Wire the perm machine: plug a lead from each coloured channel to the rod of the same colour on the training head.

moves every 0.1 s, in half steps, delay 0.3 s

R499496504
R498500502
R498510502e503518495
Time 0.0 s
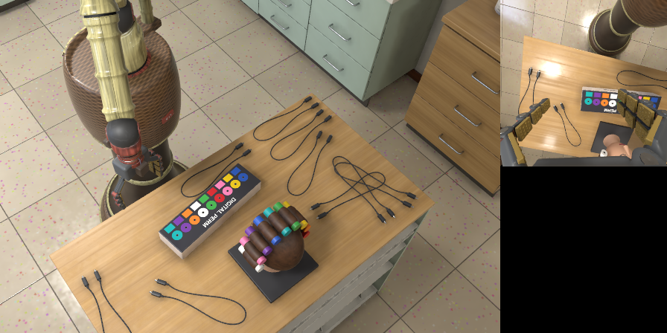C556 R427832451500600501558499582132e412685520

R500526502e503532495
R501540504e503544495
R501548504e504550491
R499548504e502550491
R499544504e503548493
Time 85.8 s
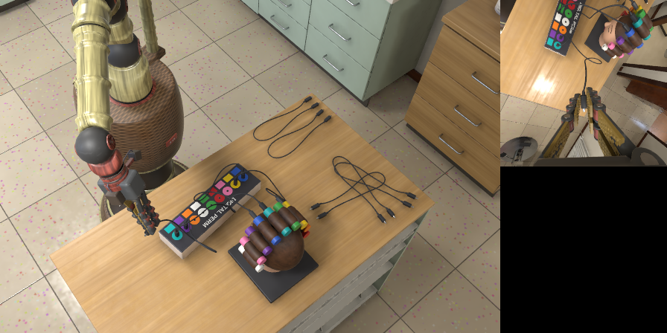C556 R442801408531593481590465474012e407716523

R601580566512438479500
R590592566512442477500
R590596564514446477500
R589598556512452477500
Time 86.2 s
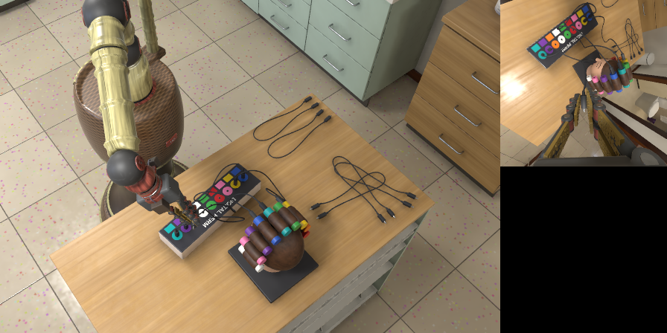C556 R470812418546588508586453521012e414723514

R589594546510460480500
R571576531506476487500
R548550517503490493500
R522522510
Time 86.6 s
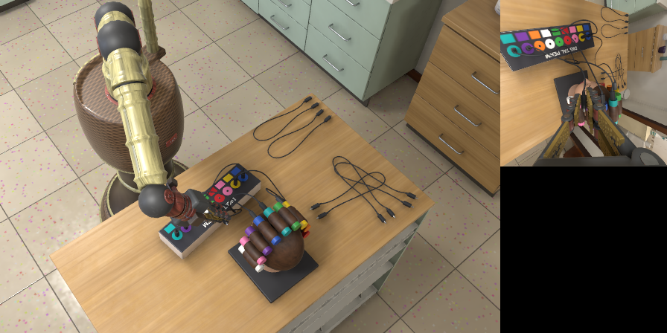C556 R488831429551579533566439544012e422735502

R505506505
hold
hold
hold
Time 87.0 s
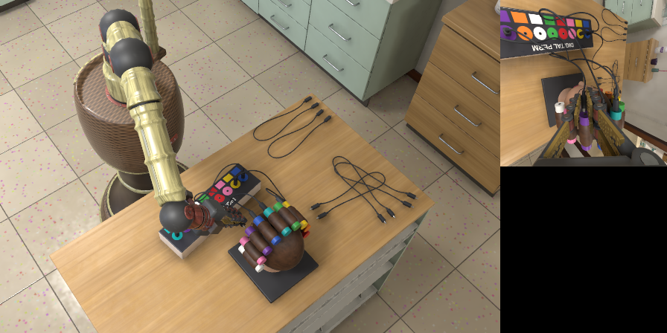C556 R497840432552576538559435548012e429744497

R501498504
hold
hold
hold
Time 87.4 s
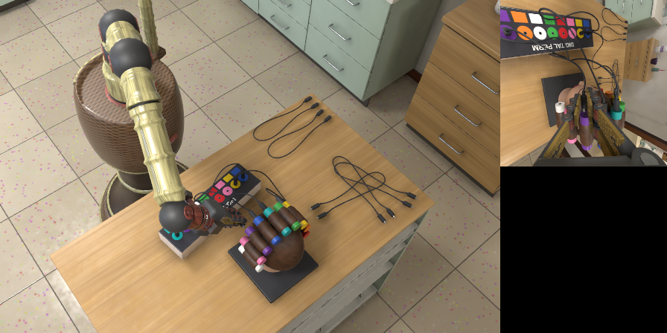C556 R497840432552576538560435548012e429744497

R501496504505490505500
R501494504513482512500
R503494504517478515500
R503496504517480513500
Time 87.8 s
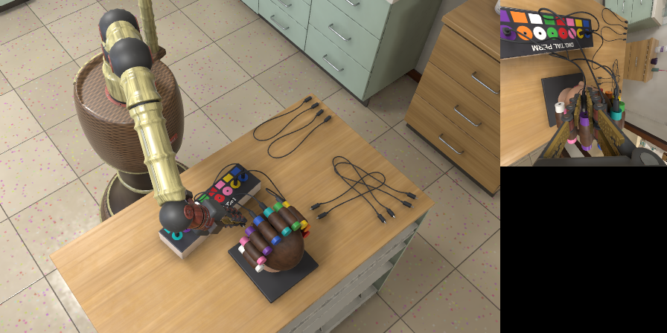C556 R497840432552576539559435548012e429744497

R501496506512486508500
hold
hold
hold
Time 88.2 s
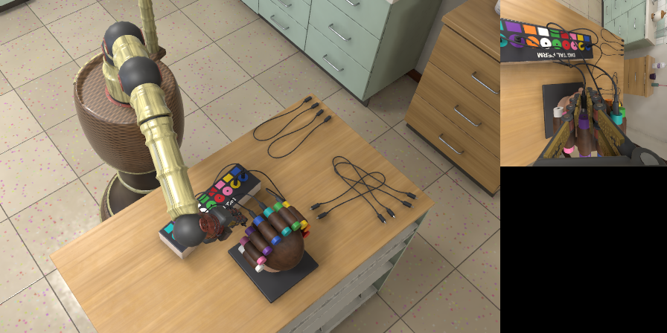C556 R498840432540576552559436549012e434753490

hold
hold
R505498493
R508494488
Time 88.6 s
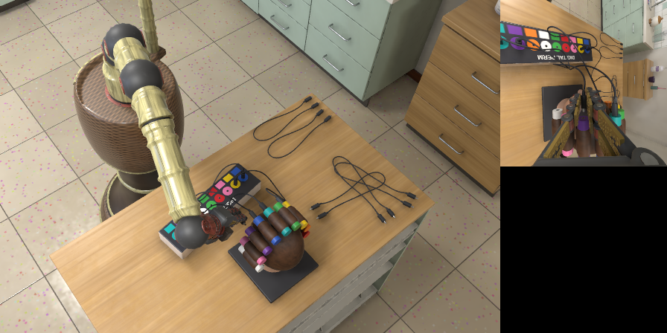C556 R498839433537575555558435549012e435755489

R509494486
R508496490
R507496493
R509496492
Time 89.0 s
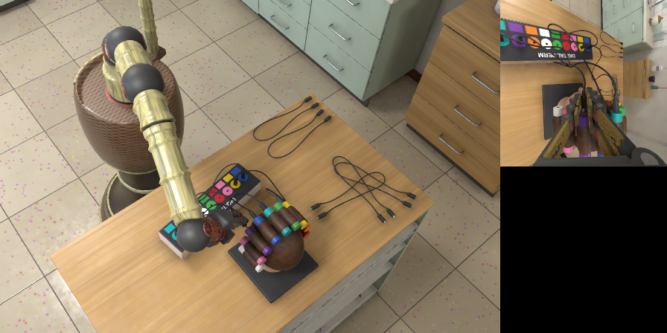C556 R499839430537575555558435549012e436757487

R510498490
R512498489
R510498490
hold
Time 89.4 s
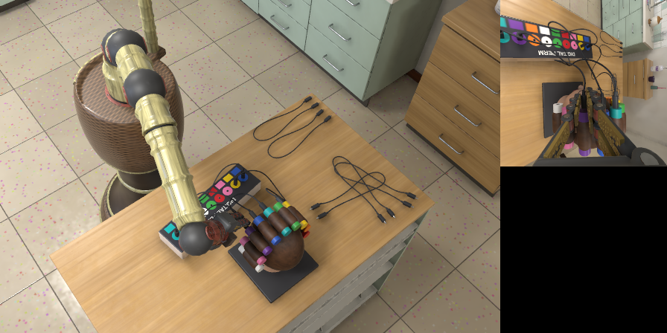C556 R500839429537575555558435549012e437760485

R504498499
R500498502
R499498504
R499498504498502500500
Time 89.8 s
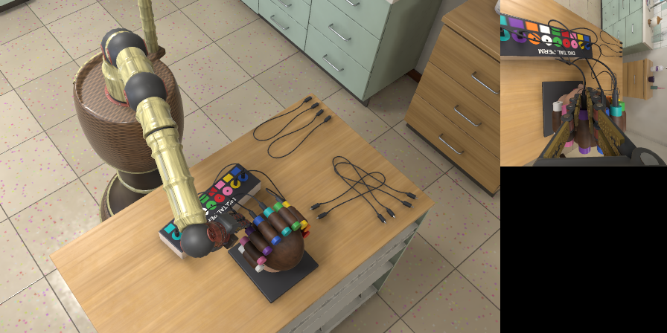C556 R501839428536575556558435549012e438762484

hold
hold
R502496500
R505496497
